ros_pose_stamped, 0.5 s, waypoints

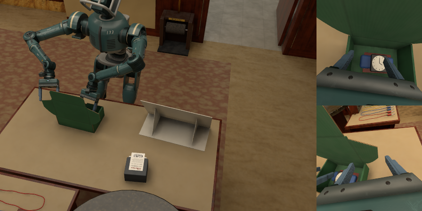R 563 -168 184, 75 31 -58, 38 -93 -1, 90. L 514 52 118, 60 -6 -80, -8 -100 2, 87. Base. Camera 1584 849 1470, -67 -21 -72, -32 95 2
right_pose: {position: {x: 0.5631, y: -0.1676, z: 0.1841}, orientation: {x: -0.873, y: -0.168, z: -0.448, w: 0.091}}
right_gripper: {position: 0.0896}
left_pose: {position: {x: 0.5135, y: 0.0523, z: 0.1178}, orientation: {x: 0.947, y: -0.032, z: 0.319, w: 0.023}}
left_gripper: {position: 0.0873}
base: {forward: 0.0000, left: 0.0000, turn_left: 0.000}

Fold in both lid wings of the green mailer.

right_pose: {position: {x: 0.5644, y: -0.1563, z: 0.1850}, orientation: {x: -0.873, y: -0.169, z: -0.449, w: 0.089}}
left_pose: {position: {x: 0.5485, y: 0.1611, z: 0.1832}, orientation: {x: 0.878, y: -0.137, z: 0.453, w: 0.074}}
left_gripper: {position: 0.0903}
base: {forward: 0.0000, left: 0.0002, turn_left: 0.000}
